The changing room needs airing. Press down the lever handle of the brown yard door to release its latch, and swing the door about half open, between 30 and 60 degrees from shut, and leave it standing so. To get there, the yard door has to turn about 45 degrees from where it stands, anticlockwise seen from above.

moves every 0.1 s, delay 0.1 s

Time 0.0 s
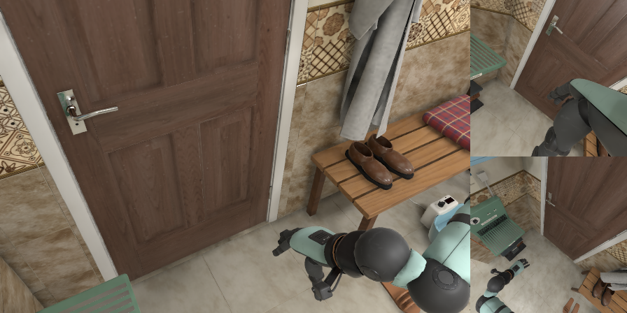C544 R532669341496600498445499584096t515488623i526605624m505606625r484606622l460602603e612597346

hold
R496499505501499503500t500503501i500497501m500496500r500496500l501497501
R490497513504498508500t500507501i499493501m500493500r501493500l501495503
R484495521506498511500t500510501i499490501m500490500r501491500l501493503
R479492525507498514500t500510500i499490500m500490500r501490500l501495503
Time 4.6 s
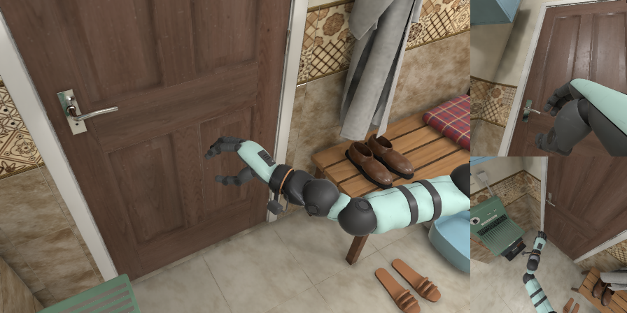C544 R490649393419554524468426559040t515519624i523574625m505574625r487574622l466575609e620640370

Re499520499
Re498520499
Re498520499
Re497519499
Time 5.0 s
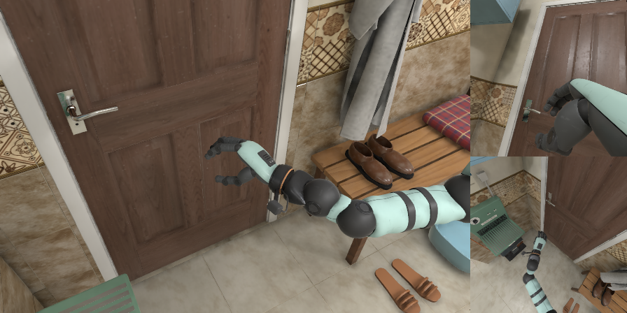C544 R491649393419554524468426559040t515519624i523574625m505574625r487574622l466575609e620649370

R500500500e497518499
Re497515499
Re497512499
Re497509499
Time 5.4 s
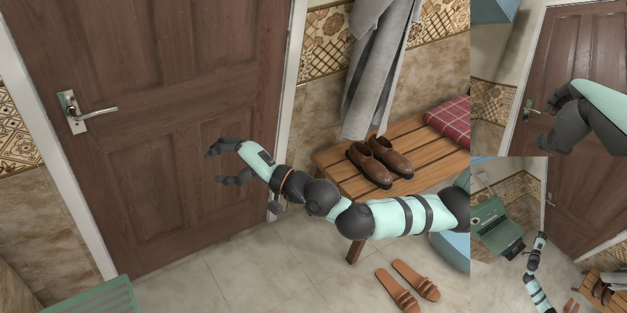C544 R491649393419554524468426559040t515519624i523574625m505574625r487574622l466575609e619657369

R500501500e498508499
Re498506499
hold
hold
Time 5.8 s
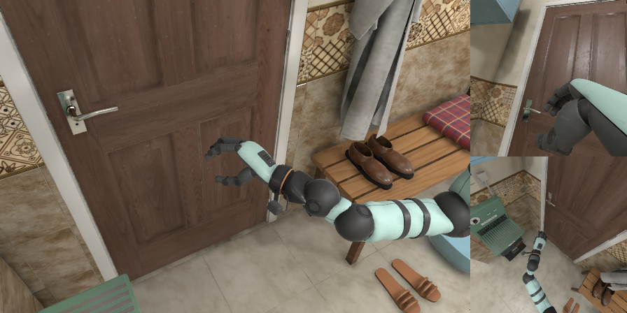C544 R491649393419554524468426559040t515519624i523574625m505574625r487574622l466575609e618660369

hold
R500501500
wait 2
B501500500
B507502500
B517505500
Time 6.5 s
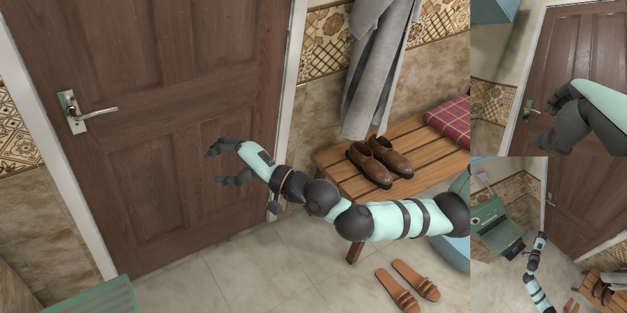C544 R490649393419554524468426559040t515519624i523574625m505574625r487574622l466575609e618660369

B527509500
B537512500
B545514500
B552516500
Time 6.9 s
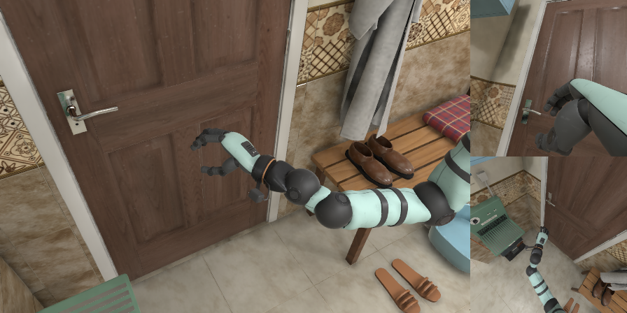C544 R480649402419554524468426559040t515519624i523574625m505574625r487574622l466575609e609661377

B557518500
B560519500
B562520500
B563520500
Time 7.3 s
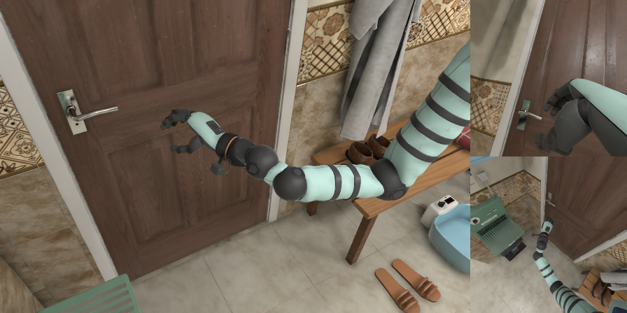C544 R460649420419554524468426559040t515519624i523574625m505574625r487574622l466575609e590661394

B561519500
B557518500
B551516500
B545514500
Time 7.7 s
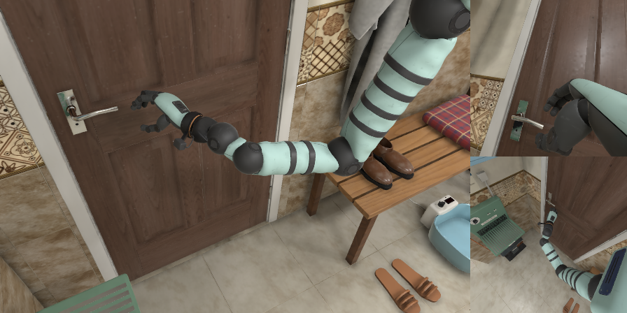C544 R439649439419554524468426559040t515519624i523574625m505574625r487574622l466575609e569661413

B537512500
B528509500
B519506500
hold
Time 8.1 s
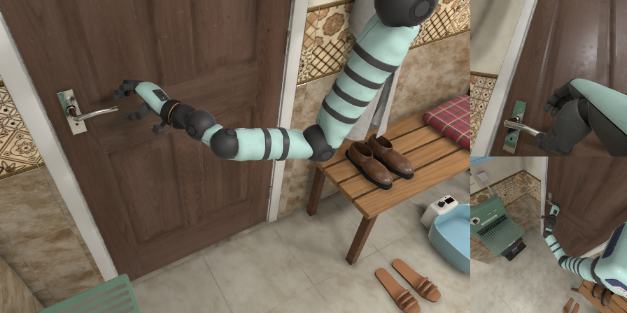C544 R427649449419554524468426559040t515519624i523574625m505574625r487574622l466575609e555661425

hold
hold
hold
hold
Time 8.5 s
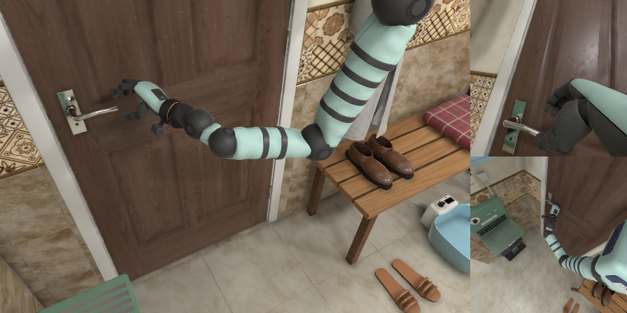C544 R426649450419554524468426559040t515519624i523574625m505574625r487574622l466575609e554661426

hold
R490506503
R479512506
R471515508
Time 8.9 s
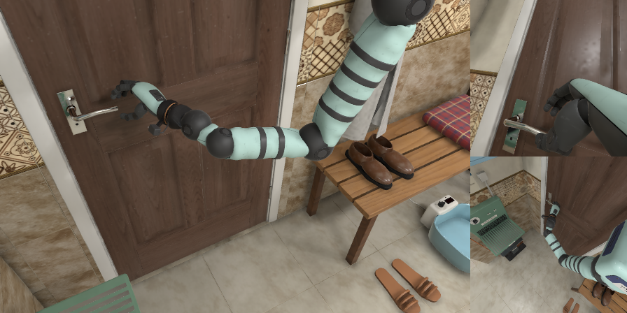C544 R423651451419554524468426559040t515519624i523574625m505574625r487574622l466575609e552660426

R470517509i500498500m500498500r500498500l500498500
R474516509t500504500i500495500m500495500r500495500l501495500
R478514507m500495500r500495500l501495500
R485511504t500504500i500495500m500495500r500495500l501495500
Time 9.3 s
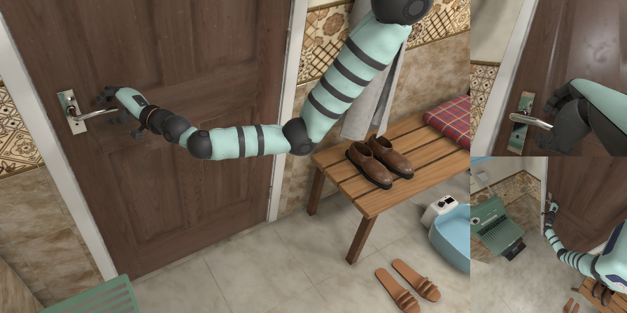C544 R411658454419554524469426559034t515521624i523570625m505571625r487571622l467572609e542656426

R490507503t500503500i500495500m500495500r500495500l501495500
R495504502t500503500i500495500m500495500r500495500l501495500
R497502501t500503500i500495500m500495500r500495500l501495500
R498501500t500504500i500495500m500495500r500495500l501495500
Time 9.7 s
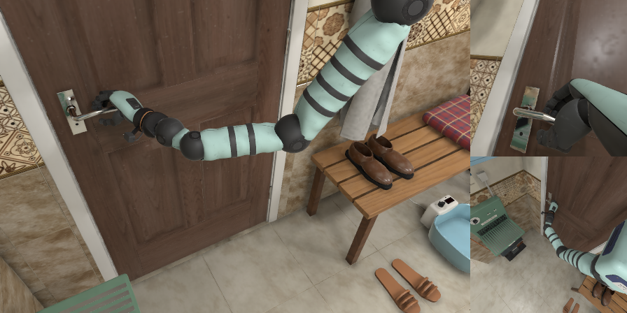C544 R407660455419554524468426559024t515525624i522564625m505564625r488565622l468566609e538654427

Ri500495500m500495500r500495500l501495500
Rt500504500i500495500m500495500r500494500l501495500
Rt500504500i499494500m500495500r501494500l501495500
Rt499504500i500499500m500495500r501494500l501495500
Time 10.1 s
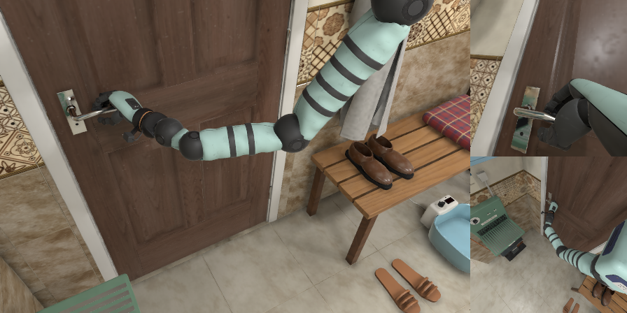C544 R407661456419554524468426559014t516529624i522559626m505558626r488558622l469559609e537654427

Rt499504500m500495500r501494500l501495500
Rt500504500i500501499m500495500l501495500
R501500499t500505500
Rt500505501
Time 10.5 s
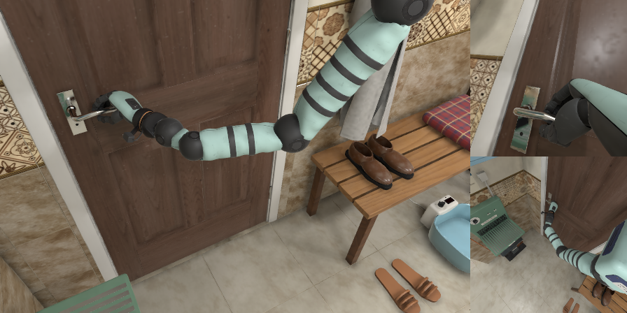C544 R407661455419554524468426559006t515534624i522559625m505552626r489551622l471553609e537654427

Rt500505500
Rt500506500
Rt501507498i500497499m500498499r500498500l500499500
R500503500499500501500t502515494i499492497m500495498
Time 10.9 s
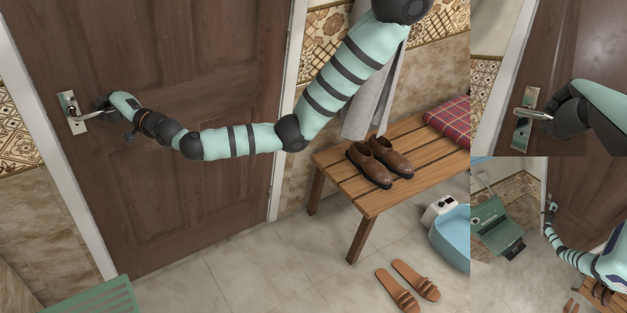C544 R407661455419554524468426559001t515539625i522560625m505551626r489551622l471552609e537654427

R500508500498500503500t503522490i499488496m500494497l500498499
R499514499497500505500t503524488i499485494m500493496l500496499
R499520498497500507500t502522488i499483493m500492495l500496499
R498524497496500507500t503524485m500492495l500499500
